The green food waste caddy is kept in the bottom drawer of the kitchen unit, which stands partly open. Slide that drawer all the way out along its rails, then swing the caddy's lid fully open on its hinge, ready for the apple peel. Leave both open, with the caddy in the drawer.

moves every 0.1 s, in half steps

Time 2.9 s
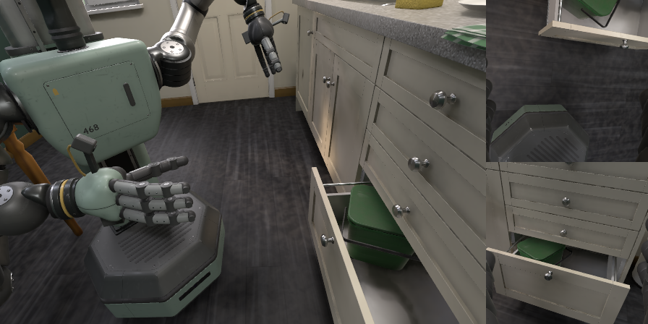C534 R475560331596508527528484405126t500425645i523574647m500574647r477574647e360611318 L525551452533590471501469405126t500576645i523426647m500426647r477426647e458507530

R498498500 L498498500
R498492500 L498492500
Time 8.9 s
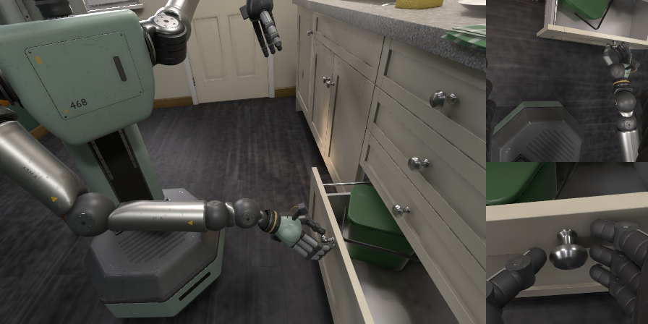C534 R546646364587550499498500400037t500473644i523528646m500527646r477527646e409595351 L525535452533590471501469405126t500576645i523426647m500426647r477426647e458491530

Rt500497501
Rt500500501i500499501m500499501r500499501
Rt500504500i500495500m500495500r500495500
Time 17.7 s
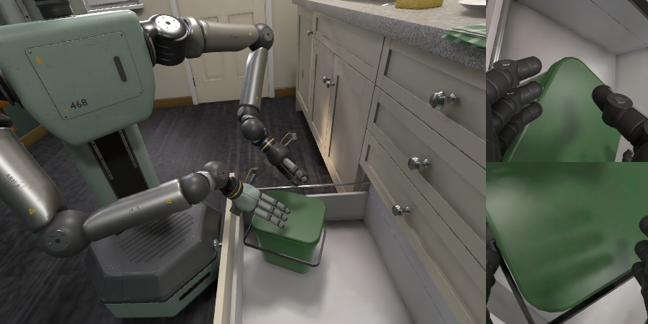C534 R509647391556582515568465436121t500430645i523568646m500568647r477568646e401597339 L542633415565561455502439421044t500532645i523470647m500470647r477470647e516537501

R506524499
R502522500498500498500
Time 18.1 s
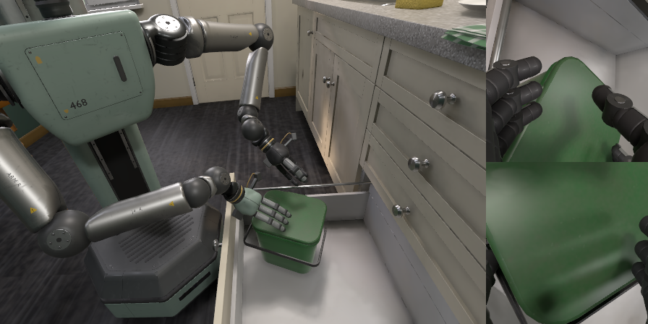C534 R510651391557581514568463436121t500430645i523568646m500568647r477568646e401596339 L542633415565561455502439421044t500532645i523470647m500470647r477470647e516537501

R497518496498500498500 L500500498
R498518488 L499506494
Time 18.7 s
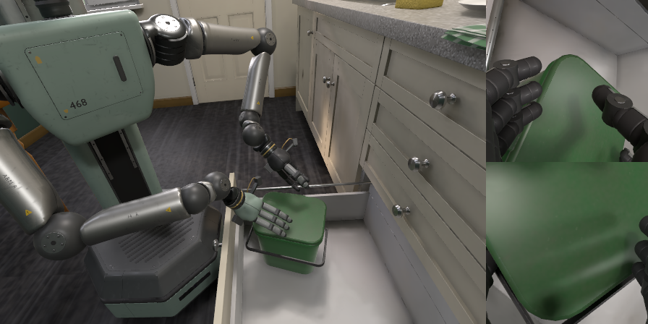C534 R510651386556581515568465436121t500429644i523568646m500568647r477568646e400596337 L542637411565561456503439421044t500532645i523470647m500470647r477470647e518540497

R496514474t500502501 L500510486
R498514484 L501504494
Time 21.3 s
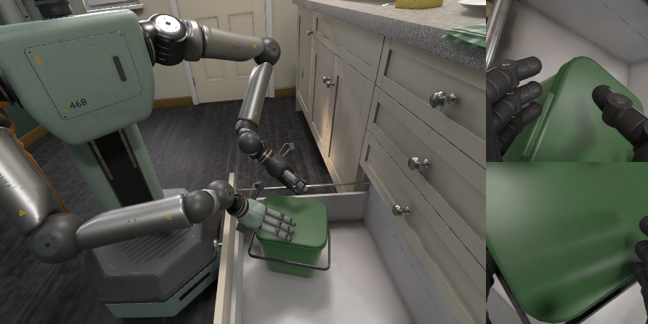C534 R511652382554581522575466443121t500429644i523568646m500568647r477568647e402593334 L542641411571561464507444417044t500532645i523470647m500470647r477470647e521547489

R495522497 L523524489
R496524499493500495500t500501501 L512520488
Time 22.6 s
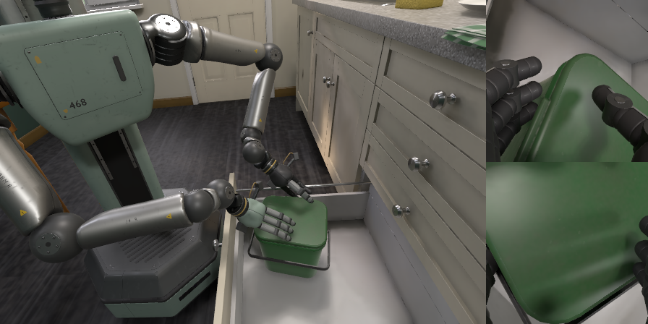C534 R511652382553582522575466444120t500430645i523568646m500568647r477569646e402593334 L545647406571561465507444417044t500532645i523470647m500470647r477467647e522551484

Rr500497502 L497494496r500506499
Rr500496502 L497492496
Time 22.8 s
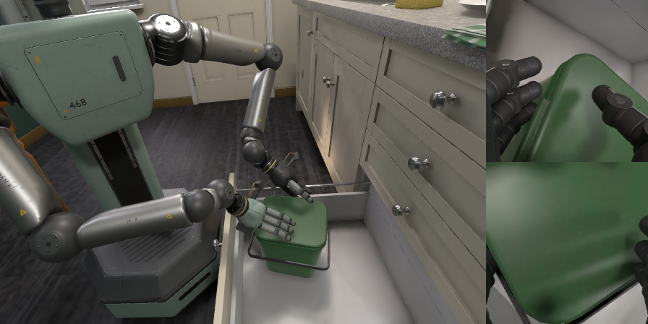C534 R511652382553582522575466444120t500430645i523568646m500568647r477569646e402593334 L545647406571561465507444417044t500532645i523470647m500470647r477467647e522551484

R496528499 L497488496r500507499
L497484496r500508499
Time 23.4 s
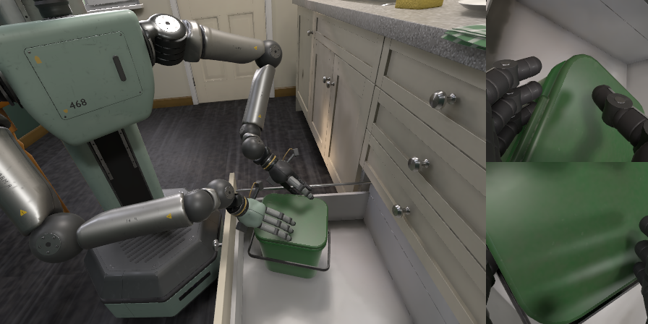C534 R511652382554582522575466444120t500430645i523568646m500568647r477570647e402593334 L544642405571561464507444417044t500532645i523470647m500470647r477470647e522548486

R495530497r500494501
hold
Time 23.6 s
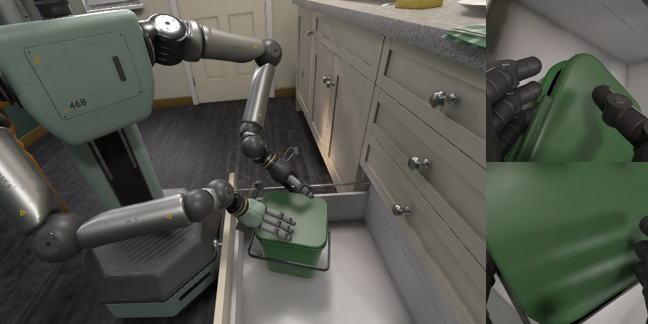C534 R511652382554582522575466443120t500430645i523568646m500568647r477570646e402593334 L544641405570561464507444417044t500532645i523470647m500470647r477475646e522548486

Rr500493502 Lr500502499
Rr500493502 Lr500501500
Lr500499500
Rr500492502 L500500500r500498500
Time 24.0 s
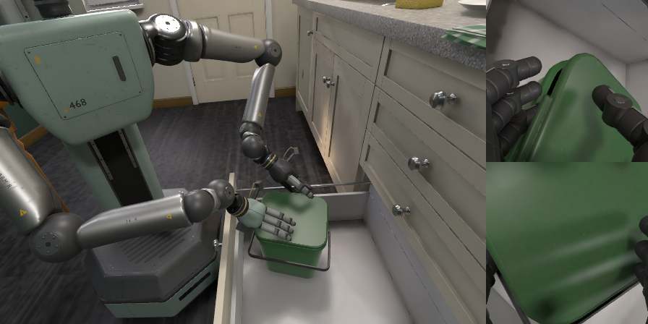C534 R511652382554582522575466443120t500430645i523568646m500568647r477570646e402593334 L544641405570561464507444417044t500532645i523470647m500470647r477475646e522548486

Lr500497500
L500500500
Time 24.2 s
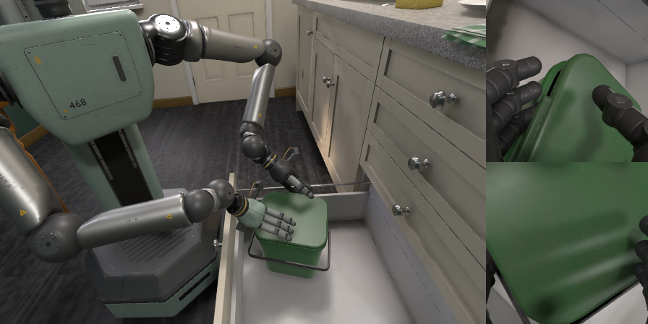C534 R511652382554582522575466443120t500430645i523568646m500568647r477569646e402593334 L544642405570561464507444417044t500532645i523470647m500470647r477473646e522548486

Rr500491502 Lr500498501
Lr500498501
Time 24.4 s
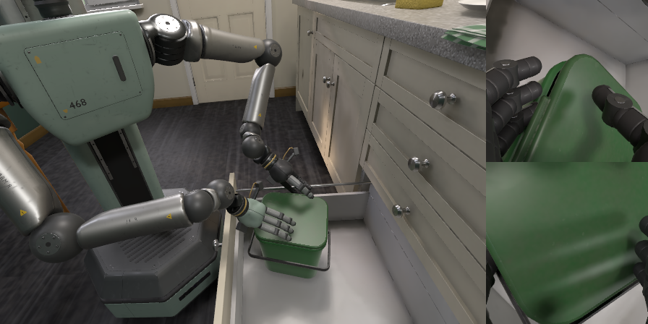C534 R511652382554582522575466444120t500430645i523568646m500568647r477569646e402593334 L544642405570561464507444417044t500532645i523470647m500470647r477471646e522548486

Rr500491503
Lr500499500
R496518499493500495500 L500496500
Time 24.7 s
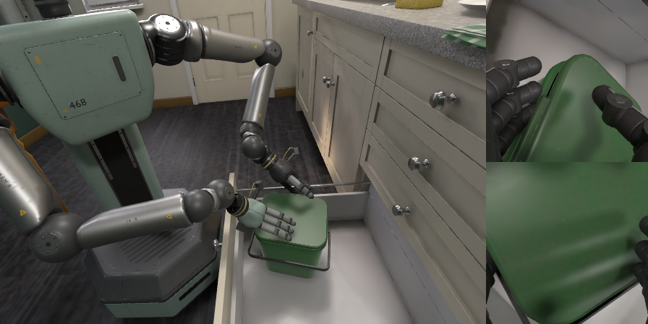C534 R511652382554582522575466444120t500430645i523568646m500568647r477569646e402593334 L544642405570561464507444417044t500532645i523470647m500470647r477470647e522548486

R495498497496500499500 L500492500
R494478499498500500500r500491503 L498488498
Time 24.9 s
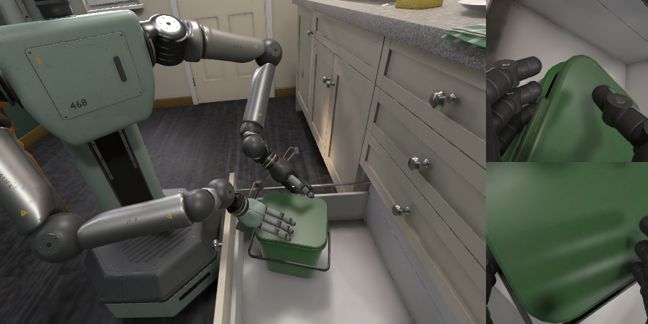C534 R511651382552582522576467443119t500431645i523568646m500568647r477566647e402594334 L545641405570562464507444417044t500532645i523470647m500470647r477469647e522548487

R492462501r500492502 L498484498
R488448498t500499500r500500499e498494486 L498480498502502498500
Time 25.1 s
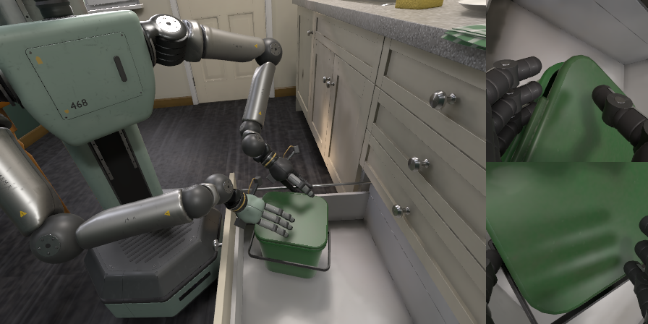C534 R510646382553582521575466444119t500432646i523568646m500568647r477561649e402594334 L545639405570561464507444417044t500532645i523470647m500470647r477469647e522547488

R486436490t500499499r500505498 L495474497504506497500
R482428474500504498500r500507498 L493468493508510497500r500501500
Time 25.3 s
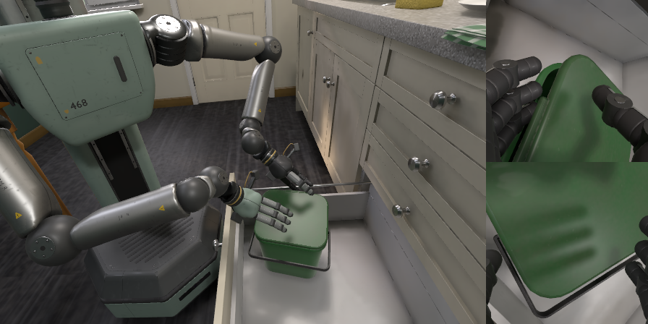C534 R509641381553582521575466444119t500431646i523568646m500568647r477562648e402593332 L544637405570561464505445417044t500532645i523470647m500470647r477469647e521546489

R473424455503512495500 L490460489509514495500r500502499
R465434441505522493500 L489452483509518493500
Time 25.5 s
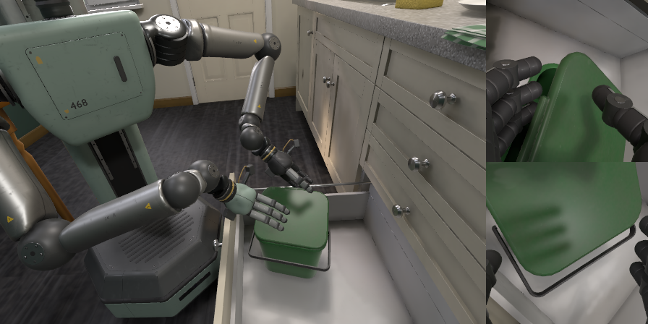C534 R506630375557580519571465439120t500431645i523568646m500568647r477567647e399593330 L543632403569561462498449414044t500532645i523470647m500470647r477470647e521544490

R462456435507530491500 L487444478511522492500
R462470433509534491500r500501500e433512474 L483438470513524492500
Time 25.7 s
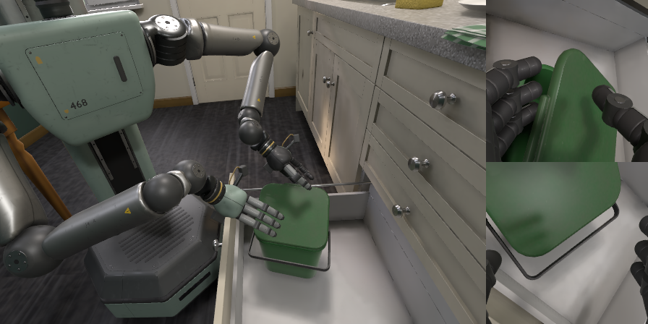C534 R501626367561578514561464429120t500431645i523568646m500568647r477567647e393595328 L542625400568561459488453412044t500532645i523470647m500470647r477470646e520541493

R462478435509534491500e431510474 L481438466513524492500r500501500
R462482435507534491500e430510480 L480444463513524492500
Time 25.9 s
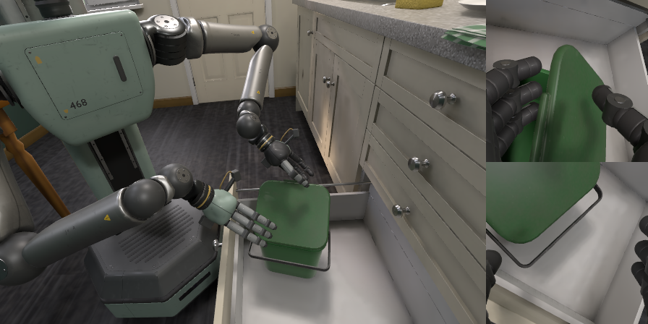C534 R498624362564576509553465423119t500431645i523568646m500568647r477568647e385596325 L540620397566561456481457412044t500532645i523470647m500470647r477470646e520538495

R462482435507534491500e431508482 L478446459513524490500
R462480437508534489500e431504482 L477450455511524490500
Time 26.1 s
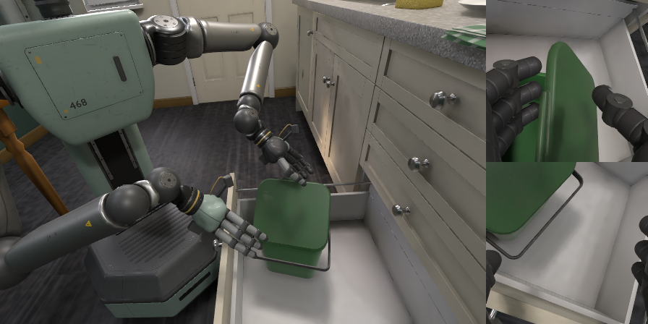C534 R493622353569573501538466414120t500431645i523568646m500568647r477568647e378597323 L537613392564560453469463412044t500532645i523470647m500470647r477470646e520536495

R460482435508534489500e431500482 L477452451511524490500
R462480433508534489500e435496483 L474456447511524490500
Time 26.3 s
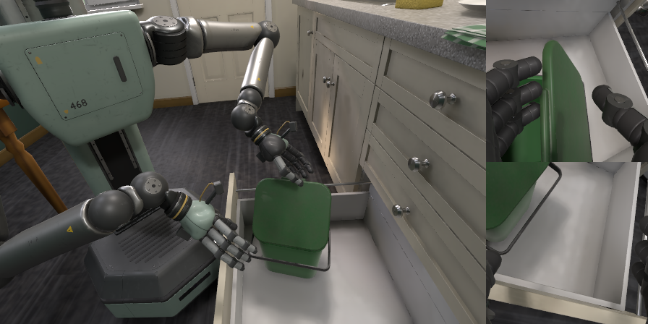C534 R489620345571570494525467409120t500431645i523568646m500568647r477568647e370597321 L535608386562560449460468414044t500532645i523470647m500470647r477470646e521535495

R464480433506536489500e439492483 L473460443510524488500
R462480435507536491500e443488484 L471466442512524488500r500500501
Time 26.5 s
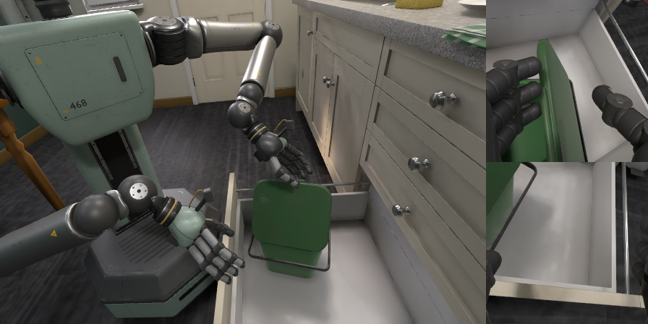C534 R485618338572568486511469406120t500431645i523568646m500568647r477568647e363596319 L531604380560559446451474417044t500532645i523470647m500470647r477470646e523534491

R462480437509534491500e447486484 L471472442512524488500
R468484446507528491500 L473476441510524488500
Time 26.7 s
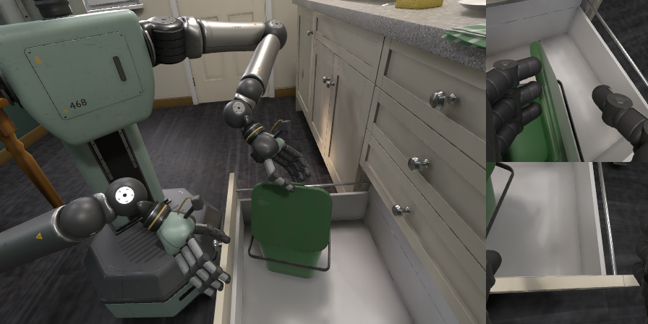C534 R481616331573566480498472404120t500431645i523568646m500568647r477568647e357595318 L528601373557559443442480421044t500532645i523470647m500470647r477470647e526534485

R478488461503520493500 L473482441510522488500
R487492478501512496500 L470486438510522488500e528498415
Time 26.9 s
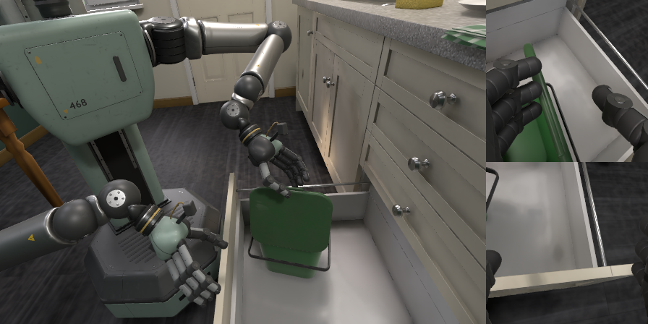C534 R479615327572564475491474404120t500431645i523568646m500568647r477568647e353594317 L525599366555559441435486425044t500532645i523470647m500470647r477470647e529534478

R495496491 L470492438510524488500
R498498498500502500500 L473498443510522488500
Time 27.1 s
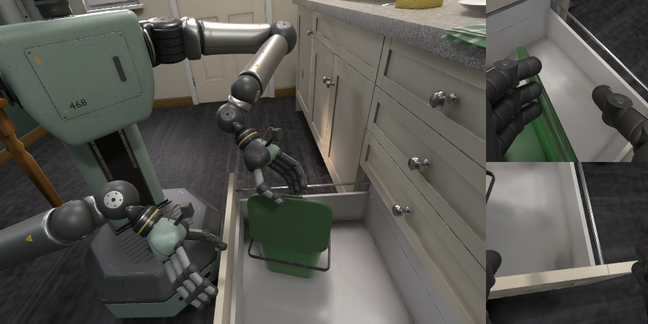C534 R479615326572564475490474404120t500431645i523568646m500568647r477568647e352593316 L522598359553559438428492431044t500532645i523470647m500470647r477470647e531534469

L477500451509518491500
L480502461507514493500
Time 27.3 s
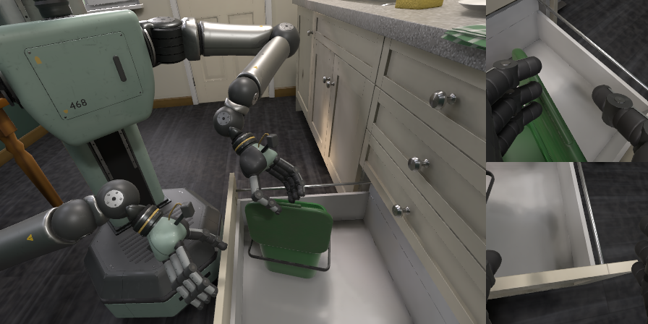C534 R479614326572564475490474404120t500431645i523568646m500568647r477568647e353593316 L520598354551559437424496435044t500532645i523470647m500470647r477470647e532535462

L484504472505512493500
L487502482503508495500
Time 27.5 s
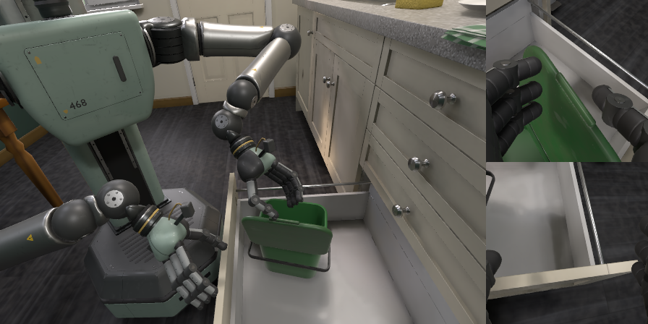C534 R479614326572564475490474404120t500431645i523568646m500568647r477568647e353593316 L518599351550559436421499438044t500532645i523470647m500470647r477470647e533535458

hold
L498500498
